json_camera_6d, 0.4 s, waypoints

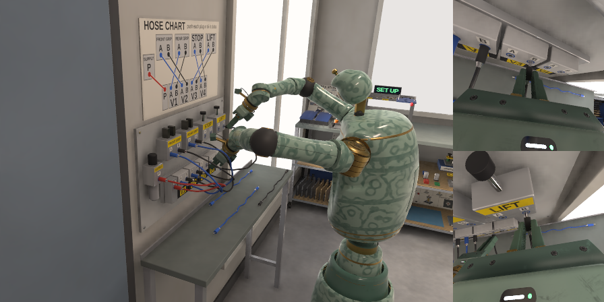R 18 -116 1671, -61 63 48, 40 -27 87, 12. L -56 59 1570, -53 53 66, 41 -52 75, 12. Base. Camera 773, 3 -95 -32
{"right": {"position": [0.018, -0.116, 1.671], "rotation": [-0.680, -0.728, 0.087, 0.404, -0.273, 0.873], "gripper": 0.012}, "left": {"position": [-0.056, 0.059, 1.570], "rotation": [-0.740, -0.670, -0.059, 0.409, -0.517, 0.752], "gripper": 0.012}, "base": [0.000, 0.000, 0.000]}

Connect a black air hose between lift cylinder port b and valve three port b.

{"right": {"position": [0.010, -0.118, 1.673], "rotation": [-0.677, -0.731, 0.083, 0.402, -0.272, 0.874], "gripper": 0.000}, "left": {"position": [-0.063, 0.058, 1.573], "rotation": [-0.735, -0.676, -0.061, 0.411, -0.515, 0.752], "gripper": 0.000}, "base": [0.000, 0.000, 0.000]}
